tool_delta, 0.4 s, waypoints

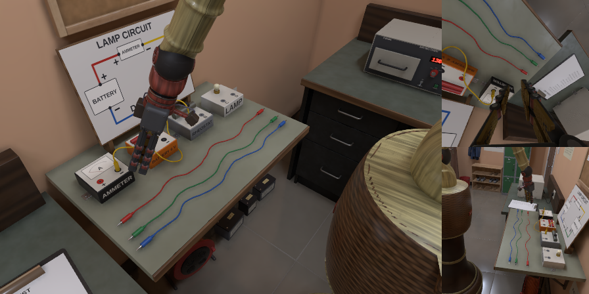R -201 546 567, -38 92 -11, 0 -12 -99, 28. Base. Camera 710, 0 66 75, 100 0 0

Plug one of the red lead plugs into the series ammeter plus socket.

R484534566494532423500 B500500500
